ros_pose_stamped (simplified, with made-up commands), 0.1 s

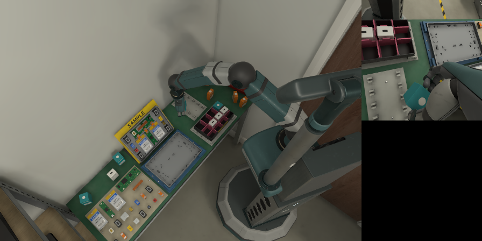R 500 361 922, 54 -25 -80, -73 32 -60, 36, tips 12 17 124, 23 66 96, 5 70 102. Base. Camera -253 566 2134, 47 -12 -87, -32 -95 -5
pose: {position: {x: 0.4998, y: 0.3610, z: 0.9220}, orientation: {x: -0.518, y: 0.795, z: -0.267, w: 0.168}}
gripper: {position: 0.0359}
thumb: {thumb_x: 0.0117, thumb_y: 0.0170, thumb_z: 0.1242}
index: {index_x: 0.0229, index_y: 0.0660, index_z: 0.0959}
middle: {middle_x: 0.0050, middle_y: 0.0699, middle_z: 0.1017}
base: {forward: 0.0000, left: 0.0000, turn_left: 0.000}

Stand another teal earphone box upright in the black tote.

pose: {position: {x: 0.4858, y: 0.3327, z: 0.9219}, orientation: {x: -0.350, y: 0.881, z: -0.299, w: 0.109}}
gripper: {position: 0.0213}
thumb: {thumb_x: 0.0123, thumb_y: 0.0250, thumb_z: 0.1232}
index: {index_x: 0.0228, index_y: 0.0648, index_z: 0.0958}
middle: {middle_x: 0.0050, middle_y: 0.0687, middle_z: 0.1014}
base: {forward: 0.0002, left: 0.0000, turn_left: 0.000}
